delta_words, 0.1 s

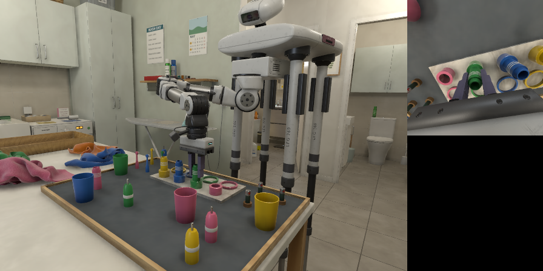R -20 260 756, 0 100 0, -77 0 64, 26. Base. Camera 333, 0 17 98, 100 -2 0

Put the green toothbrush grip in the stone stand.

R left 1 down 3 tipaway 0 open 13 B500500500
